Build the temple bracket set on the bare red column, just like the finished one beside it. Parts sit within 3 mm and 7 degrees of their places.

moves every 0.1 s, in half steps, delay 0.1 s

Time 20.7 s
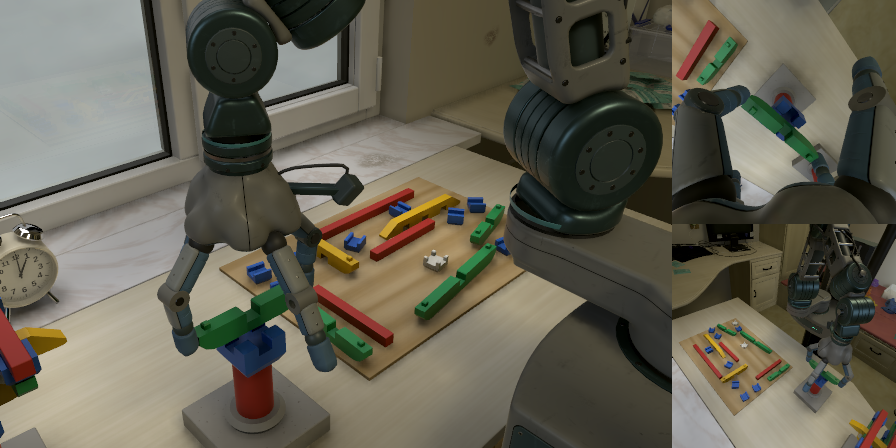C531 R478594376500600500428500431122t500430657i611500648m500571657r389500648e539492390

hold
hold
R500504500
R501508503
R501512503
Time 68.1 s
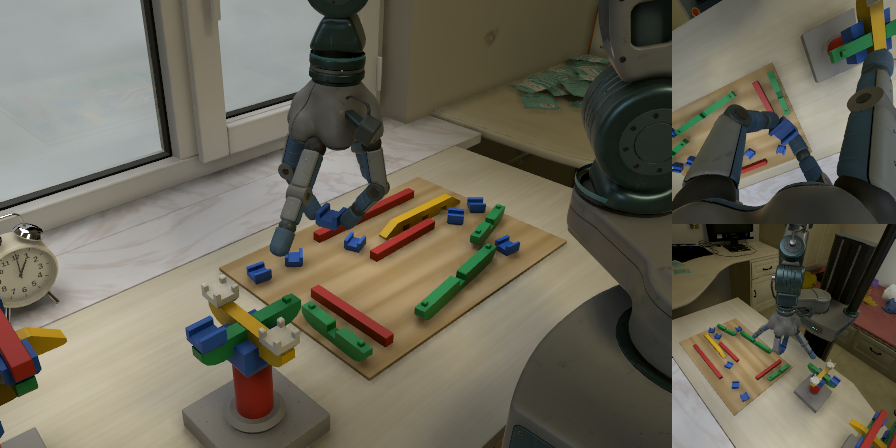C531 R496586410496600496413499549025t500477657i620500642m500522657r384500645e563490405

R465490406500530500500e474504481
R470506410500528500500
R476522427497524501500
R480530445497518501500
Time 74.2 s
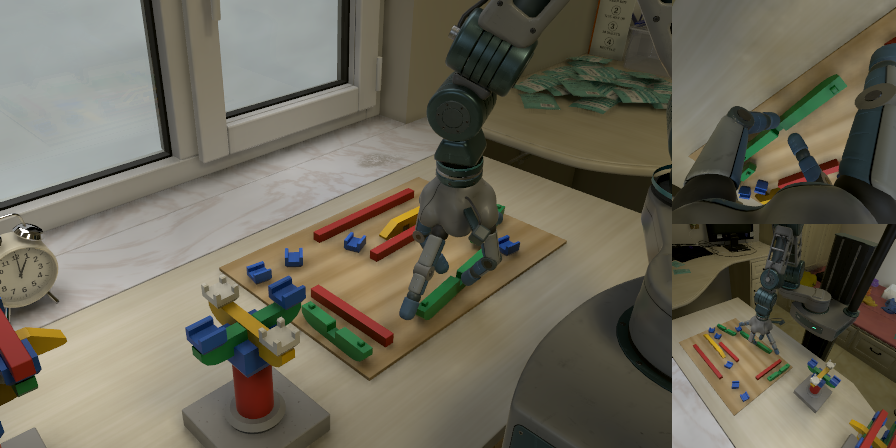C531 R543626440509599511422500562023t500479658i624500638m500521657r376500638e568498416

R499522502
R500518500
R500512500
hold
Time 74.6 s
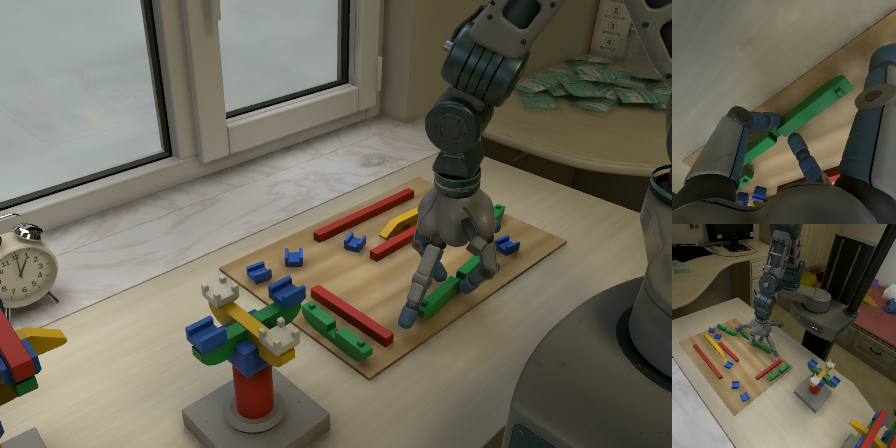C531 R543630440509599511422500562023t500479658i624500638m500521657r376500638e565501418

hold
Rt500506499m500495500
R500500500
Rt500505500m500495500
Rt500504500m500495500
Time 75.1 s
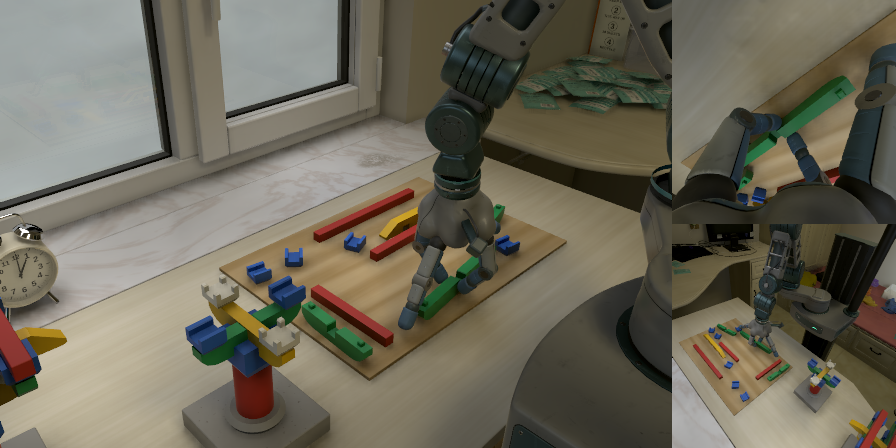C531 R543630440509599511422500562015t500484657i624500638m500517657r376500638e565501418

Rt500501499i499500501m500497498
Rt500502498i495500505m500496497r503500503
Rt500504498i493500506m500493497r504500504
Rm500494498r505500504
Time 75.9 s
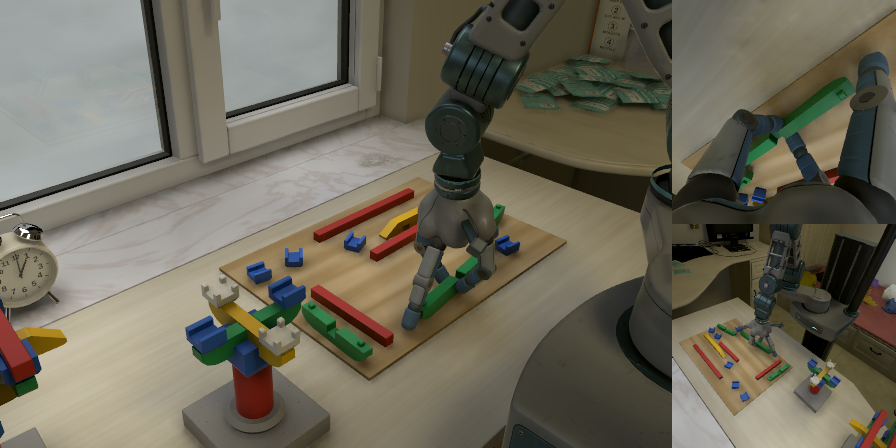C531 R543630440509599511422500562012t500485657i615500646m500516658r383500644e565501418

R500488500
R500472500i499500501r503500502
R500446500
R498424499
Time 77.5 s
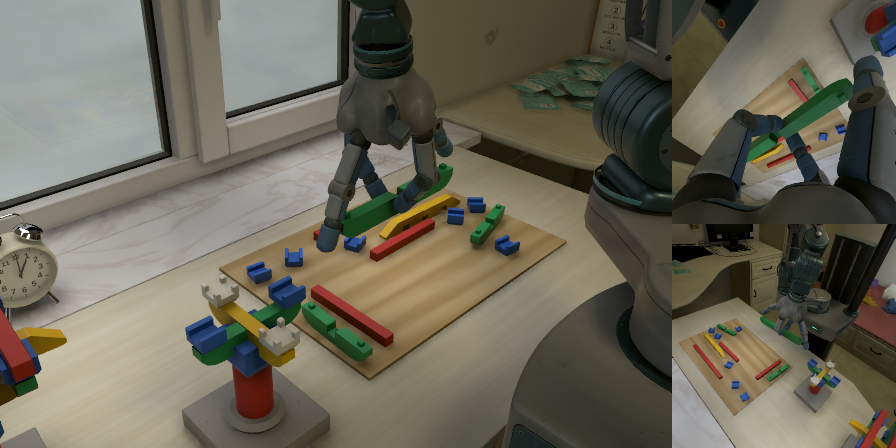C531 R514580411511599513425500566012t500485657i612500647m500516658r389500648e574490404

R428464431501506498500
R426478427501506498500
R425484425502504496500
R425484425504504497500
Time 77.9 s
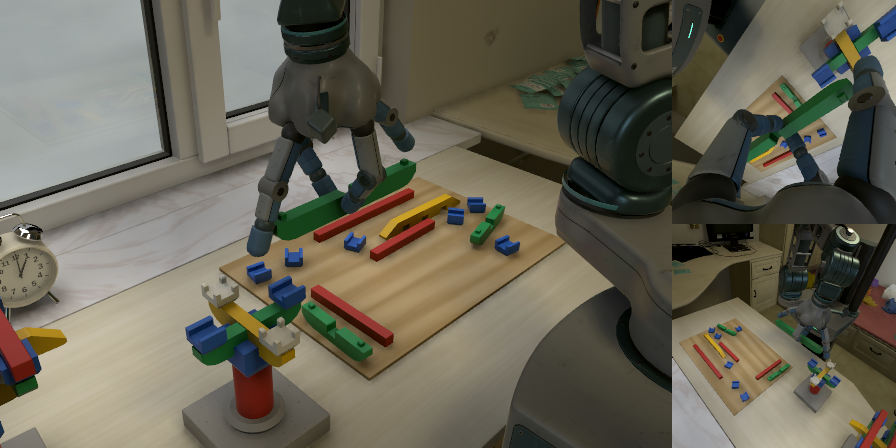C531 R496573394514598513428501570012t500485657i612500647m500516658r389500648e555492397

R425488425503504499500
R427498425e416524449
R429516429500502500500e420532451
R438534438500502500500
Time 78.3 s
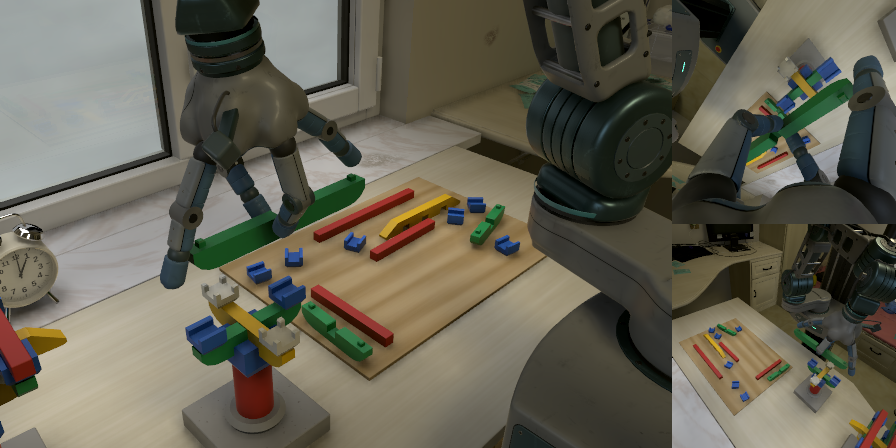C531 R480573378516598514430501572012t500485657i612500647m500516658r389500648e537497387

R460548460
R484552484
R498540499
R501526503
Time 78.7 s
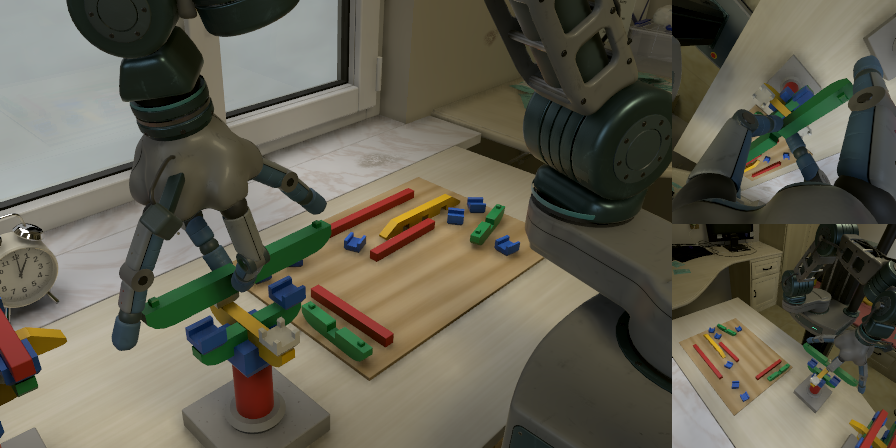C531 R475583373516598515431501572012t500485657i612500647m500516658r389500648e530502384

R502512501
R502504501
hold
hold
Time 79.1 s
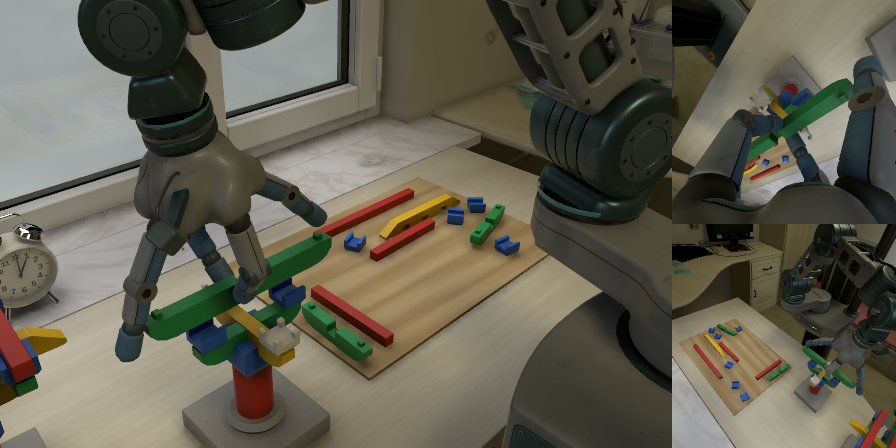C531 R475584373516598514430501572012t500485657i612500647m500516658r389500648e531502385

hold
R501504503
R501510503
R501514503
R499516502502502501500
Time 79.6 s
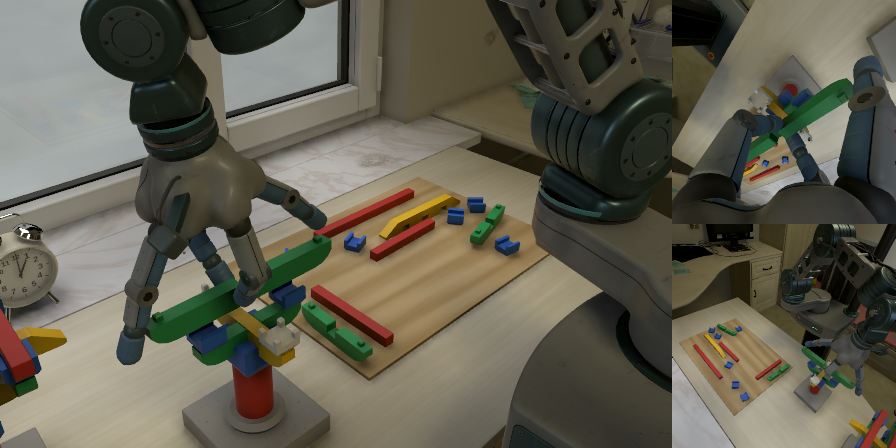C531 R475586373516598514430501572012t500485657i612500647m500516658r389500648e531503385

R500518500
R500516500
R500512500
R500510500
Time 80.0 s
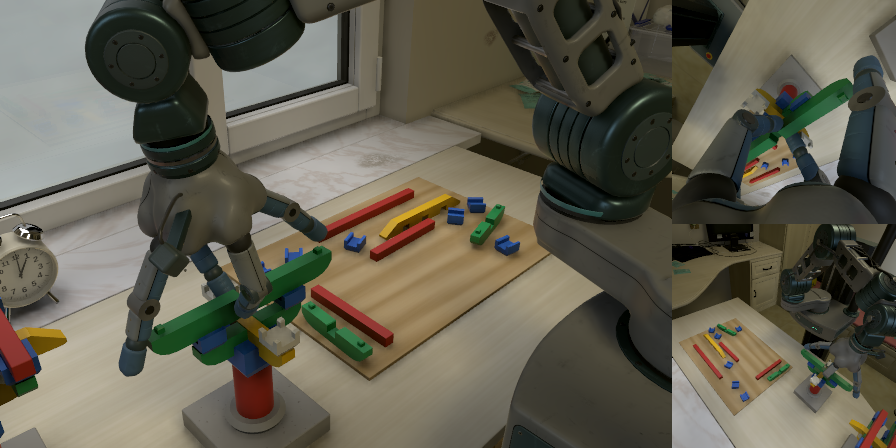C531 R475590373515598515431500572012t500485657i612500647m500516658r389500648e530504385

hold
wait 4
Rt500502500m500497499
Rt500501500m500499500
Rt500498500m500502500
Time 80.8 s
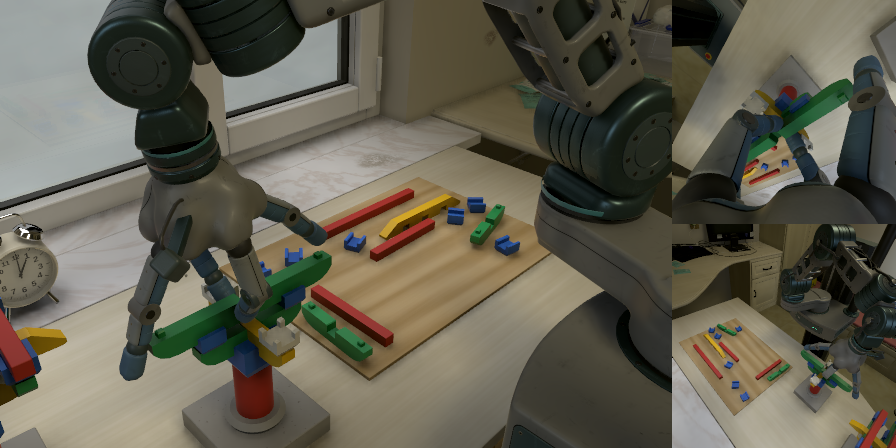C531 R475590373515598515431500572013t500485658i612500647m500517658r389500648e530504385

Rt500496500m500504500
Rt500495499m500505499
hold
Rm500502500
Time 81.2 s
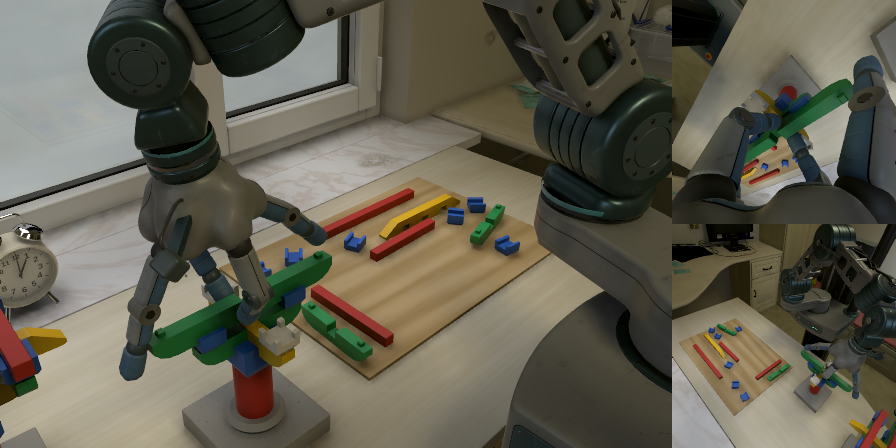C531 R475590373515598515431500572022t500480657i612500647m500521657r389500648e530504385

hold
R500494500
R502482501
R507466508499502502500t500487501i506500496m500512500r494500496
R516454520499506502500t500478501i509500493m500524500r491500493
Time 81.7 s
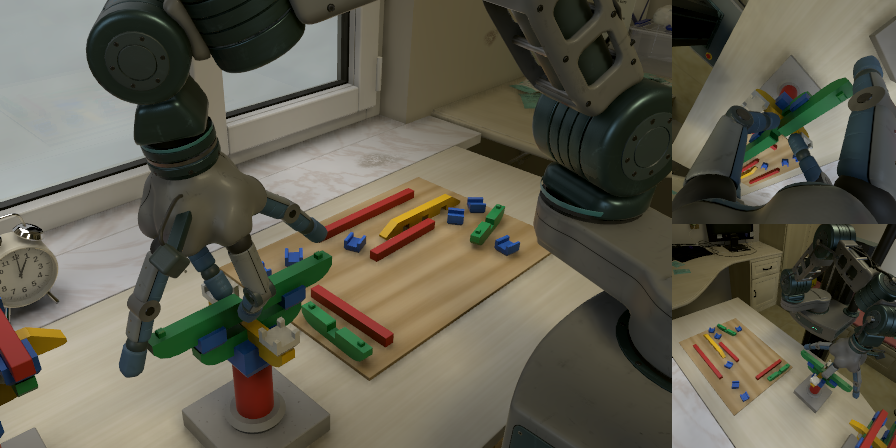C531 R475588373515598515431500572024t500479657i612500647m500522658r389500648e531503385

R528454536497512501500t500473501i509500493m500533500r490500492
R539468549497514501500t500469501i506500495m500538500r493500494
R546484557499514502500t500465499m500534499r495500496
R550494559498516504500i502500498
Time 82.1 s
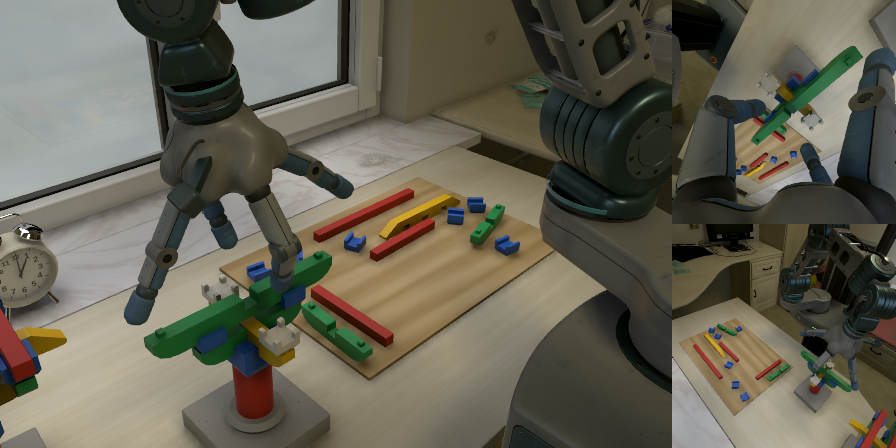C531 R482580382515598512437500578096t500444659i622500640m500559659r378500640e541498392

R548502558498516504500i502500498
R549506561496516503500
R547512560496516503500e552498531
R546518557498518504500
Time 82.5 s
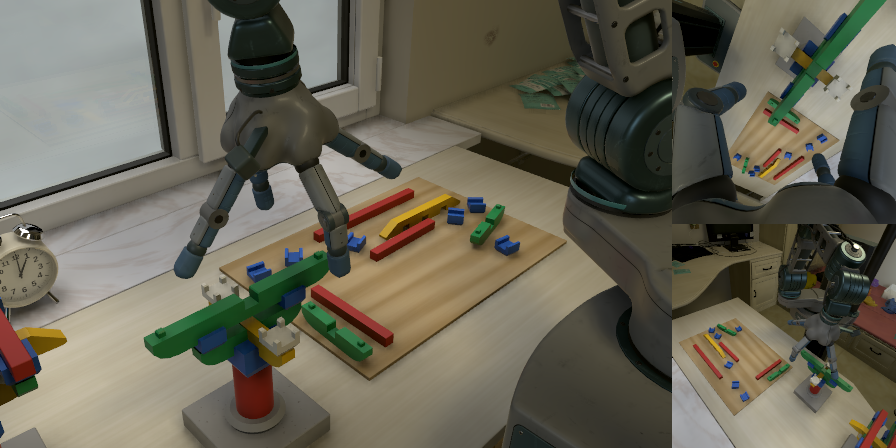C531 R492580394513599508447500585132t500424657i624500638m500575657r376500638e553496400

R547522556498518504500
R544524556498520504500
R543524558498520504500
R546524557498520504500
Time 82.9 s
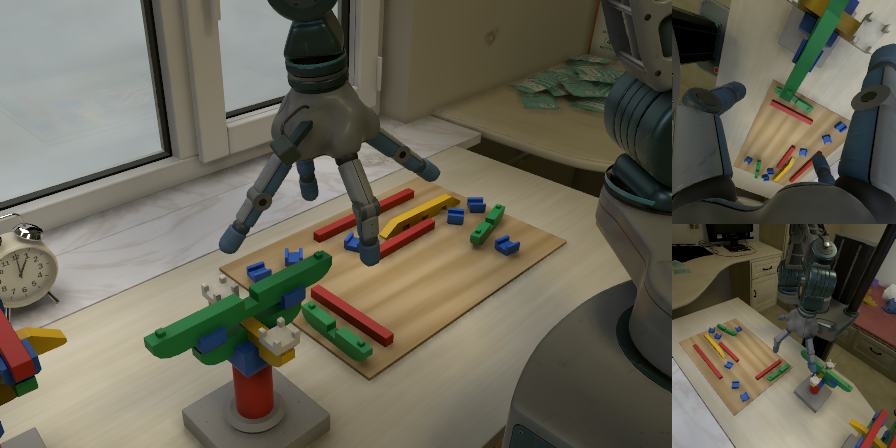C531 R502585407511599505460500591133t500424657i624500638m500576657r376500638e563494404

R545526555498522504500
R545526555497522505500
R546524557499522506500
R546524557499524506500
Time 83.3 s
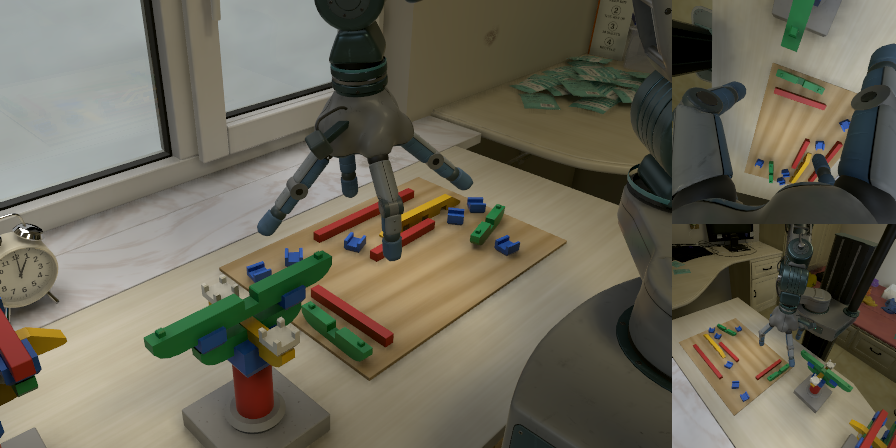C531 R512591418509600502475500597133t500424657i624500638m500576657r376500638e571494408

R544524556499524506500
R544524556500522504500
R546524557500522504500
R546526557500524504500
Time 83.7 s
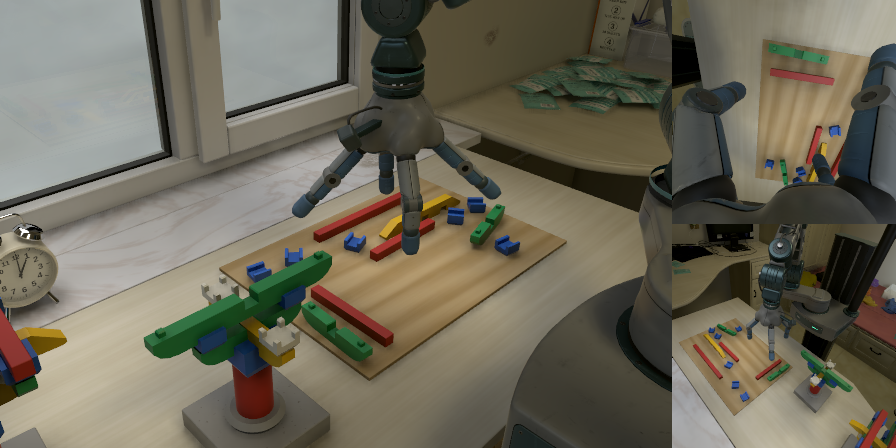C531 R522596430505600500492500600133t500424657i624500638m500576657r376500638e578494411

R544524556501524507500
R545524555502522505500
R547524556500522504500
R546526557500522504500
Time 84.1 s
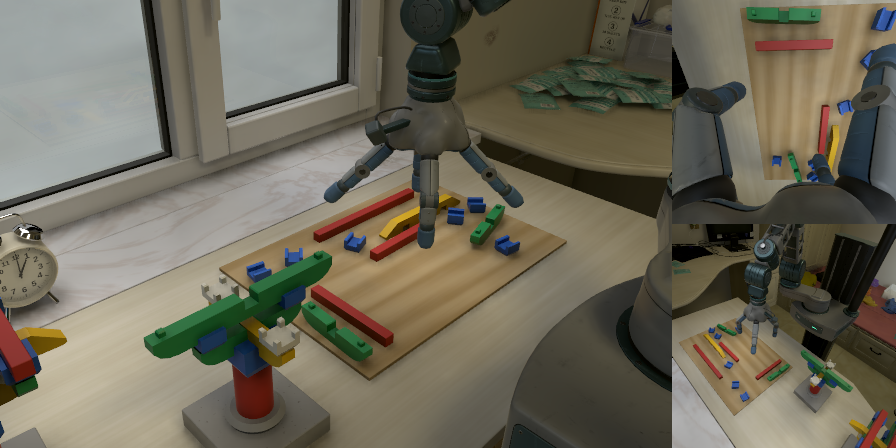C531 R531602442501600500509500600133t500424657i624500638m500576657r376500638e582494415

R544526556502522505500e523512517
R545524555502520505500
R545524555502518505500
R544524556503518504500
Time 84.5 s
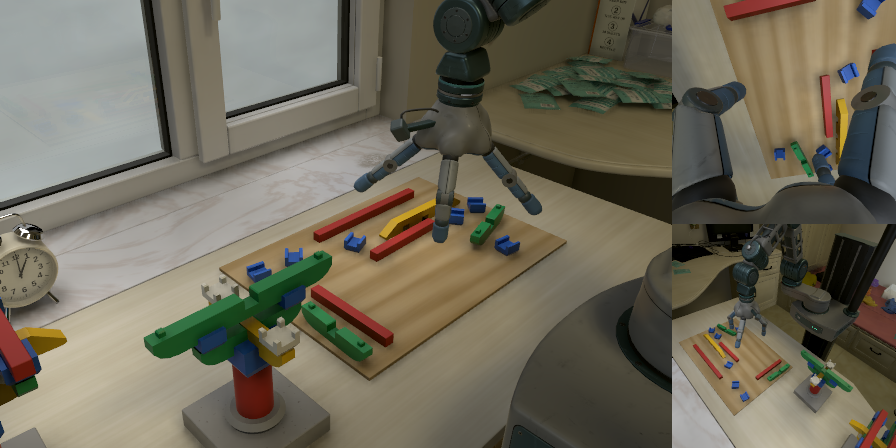C531 R540607453497600500523501597133t500424657i624500638m500576657r376500638e586496418

R544524556503518504500
R544524556503518504500
R544526556503518504500
R544526556503516504500
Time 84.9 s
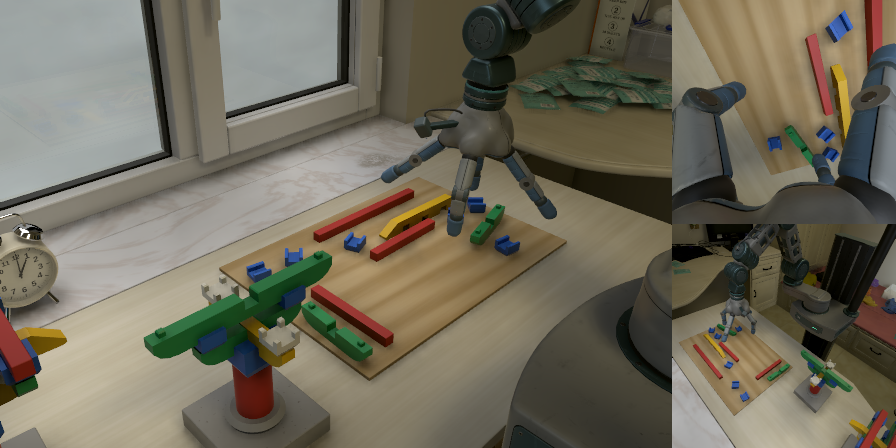C531 R551613467494600502537500593133t500424657i624500638m500576657r376500638e589499425

R547524556503514504500
R547524556503514504500
R541530550503514504500
R532538541504514502500e511528529
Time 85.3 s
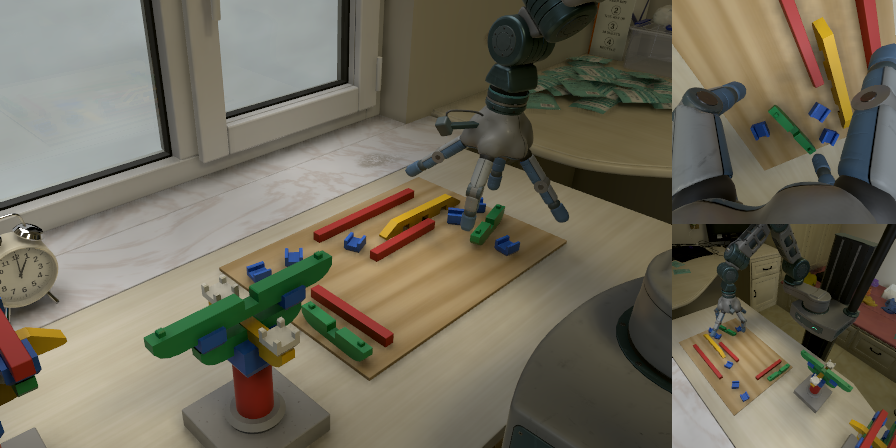C531 R561618479492600504547501588133t500424657i624500638m500576657r376500638e593503433

R520538527502510501500
R509528512
R502518501
hold
